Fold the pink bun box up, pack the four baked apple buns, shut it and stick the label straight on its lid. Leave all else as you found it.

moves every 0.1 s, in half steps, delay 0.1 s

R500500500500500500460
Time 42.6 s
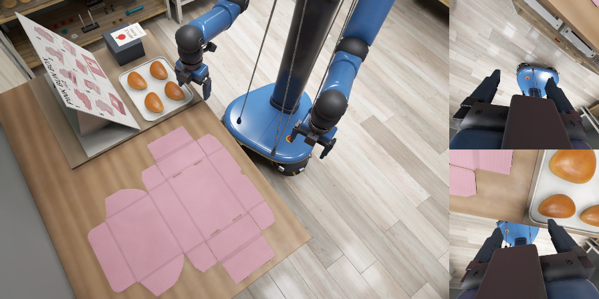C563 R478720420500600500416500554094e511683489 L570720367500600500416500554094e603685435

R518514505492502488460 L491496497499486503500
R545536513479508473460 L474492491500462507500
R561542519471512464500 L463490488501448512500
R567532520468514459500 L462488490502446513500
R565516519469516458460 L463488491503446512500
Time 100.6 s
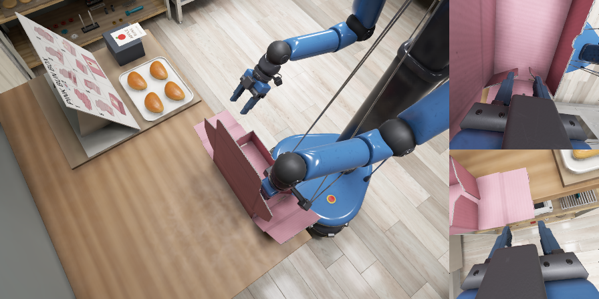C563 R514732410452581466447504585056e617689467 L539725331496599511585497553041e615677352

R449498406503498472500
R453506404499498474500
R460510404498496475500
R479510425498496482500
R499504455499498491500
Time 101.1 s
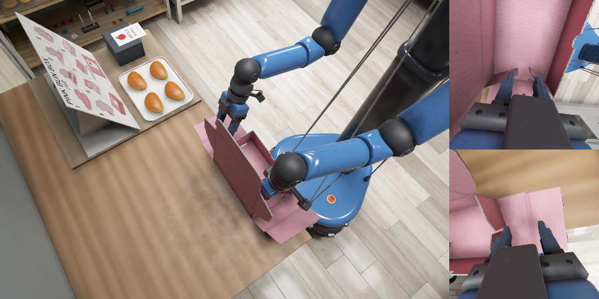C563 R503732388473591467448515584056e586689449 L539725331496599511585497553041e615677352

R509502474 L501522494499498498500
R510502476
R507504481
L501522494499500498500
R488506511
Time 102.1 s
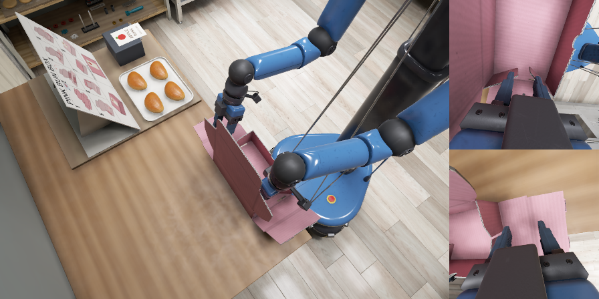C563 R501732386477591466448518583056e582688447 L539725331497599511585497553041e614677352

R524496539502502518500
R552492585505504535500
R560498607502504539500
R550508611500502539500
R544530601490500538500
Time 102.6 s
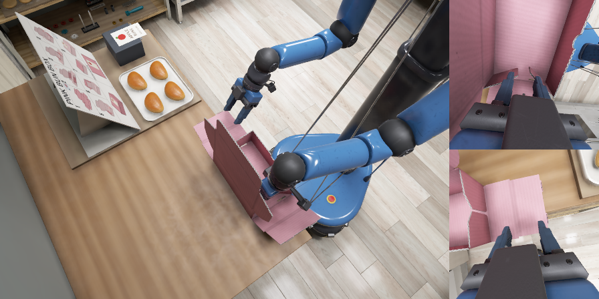C563 R510731401458585468447506584056e603690460 L539725331497599511585497553041e614677352

R536548582479500541500 L502522496
R511560541478500536500
R483568499482500531500
R465566480486500526500
R453540473491502516500
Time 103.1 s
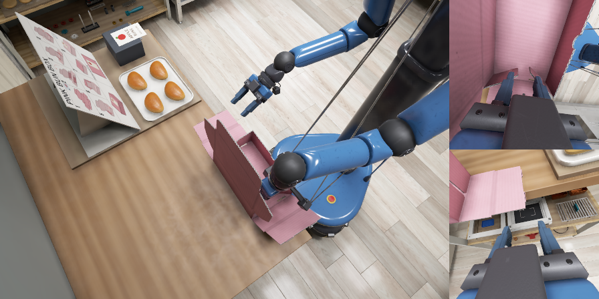C563 R516744418433560456446501584056e627686468 L539725331496599510585497553041e614677352

R449506471498500504500
R463464481500492500500
R481436496498484501500
R491424494498476501500
R495422482500470500500
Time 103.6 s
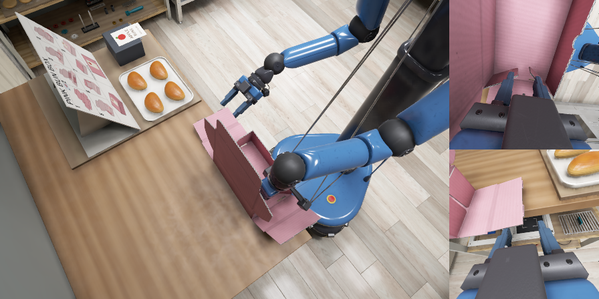C563 R506739414433553448439500579056e620688465 L539725331497599511585497553041e614677352

R499424467502468499500
R506430455503468498500
R512440446507474493500
R520450441513484487500
R527460436519496482500
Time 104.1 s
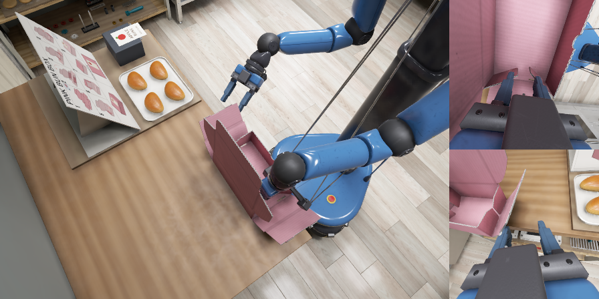C563 R509720404451558435420500560056e615689463 L538725331497599510585497553041e614677352

R529468435524506482500
R528472433522514483500
R524478431519520482500
R513486426514522486500
R499498423509524489500
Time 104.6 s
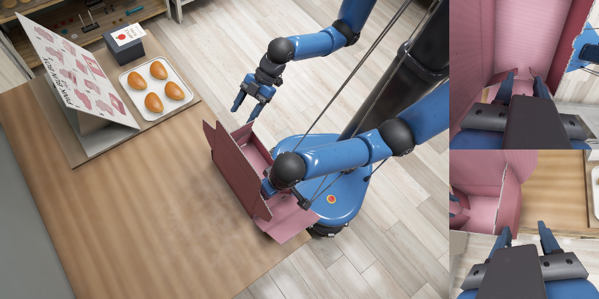C563 R517712386456577453427500569056e604690461 L538725331497599510585497553041e614677352

R481516428506526491500
R464530435503526493500
R450542447501522497500
R448550458500518500500
R461562473500512500500
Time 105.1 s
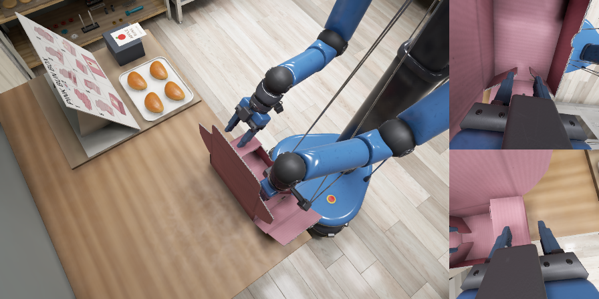C563 R511716371452581466443500582056e591689448 L538725330496599510585498553042e614677352

R477570487
R487570494
R492558498500500500474
R493534504
R493514507502500499462 L506520501501500497505
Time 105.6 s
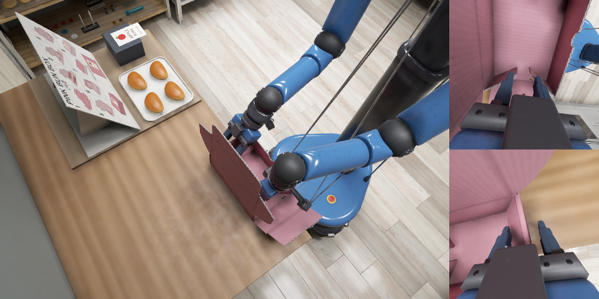C563 R505733367450581468447501585056e588688445 L538725330496599510585498553042e614677352

R494504506503500501500 L506512501
R493498504504500502500 L506504501
R491498508505500504500 L506504498
R493502507508502504490
R494500506508502504490
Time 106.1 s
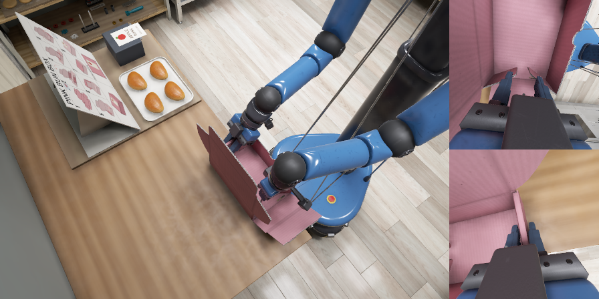C563 R505733368450580468446500584020e588689445 L539724330497599510585497553047e614677352

R495500503507504503491
R495500503507504503492
R495498503508504502492
R496496501508504502493
R496496501506504501493
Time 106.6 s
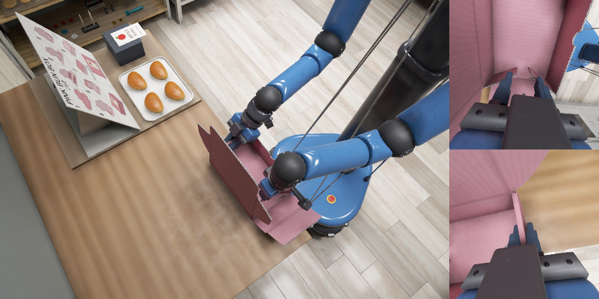C563 R505732369449580469446498584014e589689446 L539724330497599510585497553047e614677352

R496498501504504499493
hold
hold
R494502499502500499507 L513470498497486509500
R494504494503494501500 L527438494492468520509
R498510497506494501500 L544442487494446523500
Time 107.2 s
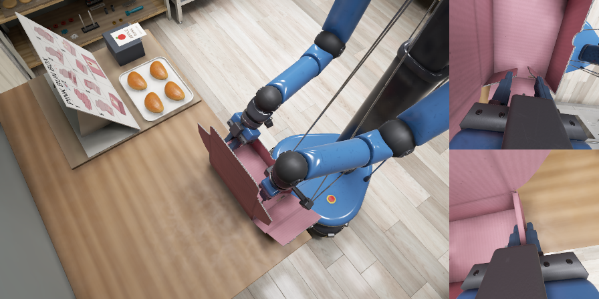C563 R504732369449580469444497583013e588689446 L540721330494599509582500557047e617678352

R501518502 L564466484500426524500
R501522502 L574482482502418525500
R501528502504500502507 L576490480505416528500
R502534503504500502507 L575498483504418531500
R502536503504498499507 L577506485503422534500
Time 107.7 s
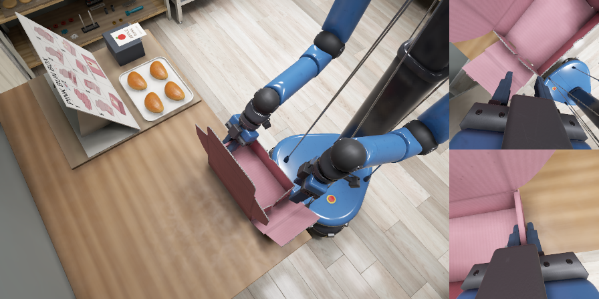C563 R504734368449580469443495582015e587688445 L557712326469595494527515595047e641688360

R499534503 L578510484504424538500
R499536503503500501507 L580516480503428544500
R499534503 L576528466500442550500
L564538452497458553500
R500526500497498499500 L532556447490478550500
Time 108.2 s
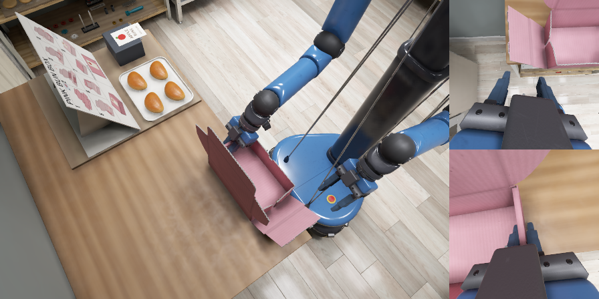C563 R504736368450581470442495582015e587688444 L579715321446578468457507590056e677688379

R501518497492498498500 L495576450483498543500
R501514497492500498500 L485568460483504528500
R499512498494500502507 L492534477
hold
R499512498497500502500
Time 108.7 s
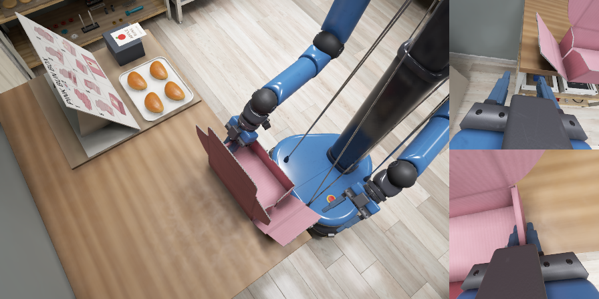C563 R504736368453582467442500582014e587688445 L582729310427553457449499586056e682685390

hold
L496502498
hold
hold
hold
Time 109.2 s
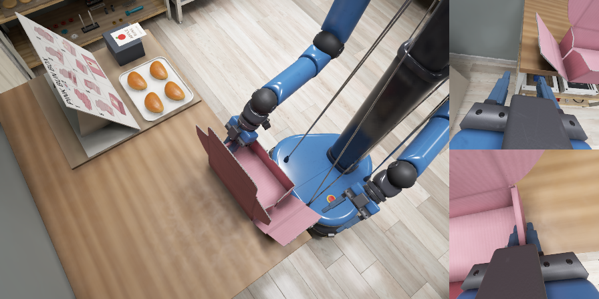C563 R504736368453582467442500582014e587688445 L582729310427553457449500586056e681685390

hold
hold
L496502498
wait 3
R499512498498500504490 L473502482
L449500467500502500500
L446478483502520496500
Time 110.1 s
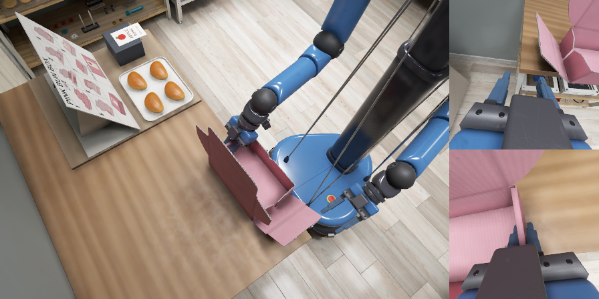C563 R504736368453582467442500581014e587688445 L580730308427553457449500586056e680686388

L452454511502540492500
R500512500497500502500 L455442530504540488500
L457446541506528484500
L457458548507512478500
L455468552509498474500
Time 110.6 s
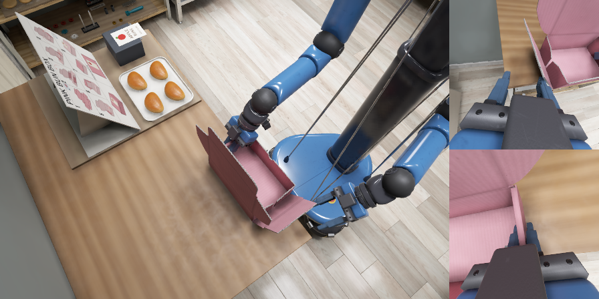C563 R504736368453582467442500581013e587688445 L567718312423561479474501596056e670689379

L452474551509486474500
L447478547508480476500
L439486538507478481500
L432496528507476486500
L429514509506474491500
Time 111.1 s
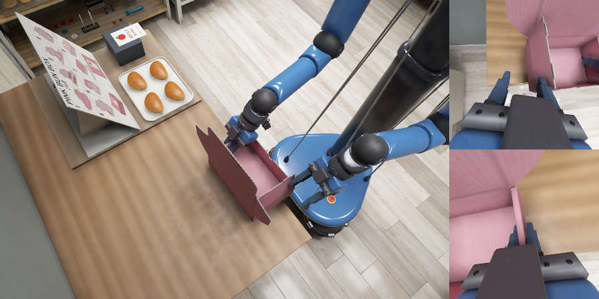C563 R504736368453582467443500582013e587688445 L554711325442578475462501592056e658690368

R501512497 L430530489505474497500
L437542475502478499500
L446548466500482500500
L463558474500490500500
L480566485500496500500
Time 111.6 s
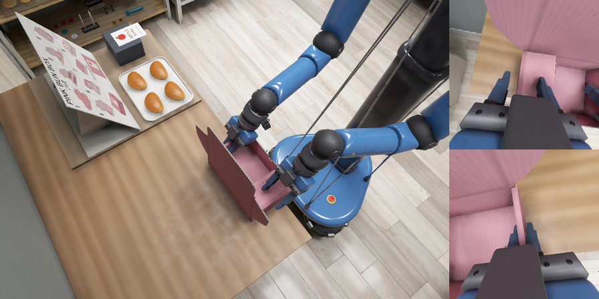C563 R504736368453582467443500582013e587688445 L537719322452581466443500582056e640688363

L492566491
L498558494500500500474
L503534493
L504514492500500500462
L503502491497500499500
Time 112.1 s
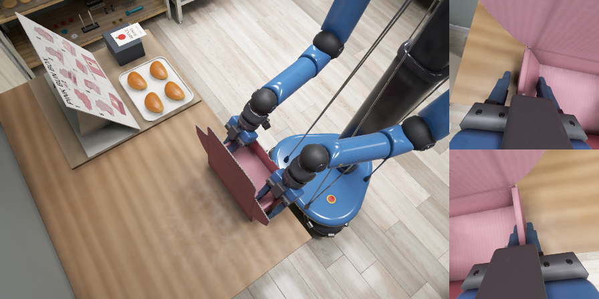C563 R504736368453582467442500582013e587688445 L534733320452581466441500581048e639688362

L504498492496500498466
L505498489495500496500
L503500493493498493500
L501498497
L499496498494500494500
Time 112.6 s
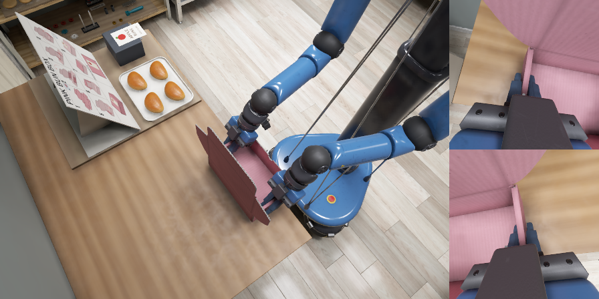C563 R504736368453582467442500581013e587688445 L535732319453581465441501581014e639688362

hold
L499496498
hold
hold
hold
